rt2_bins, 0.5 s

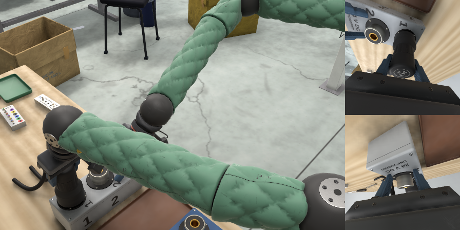R 957 -208 90, 62 25 -74, -37 93 0, 56. L 1076 -144 168, 21 -26 -94, 76 65 -1, 53. Camera 911 469 846, -13 -75 -64, -99 16 1

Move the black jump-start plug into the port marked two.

0 128 128 128 128 128 128 125 129 129 130 127 128 188 154
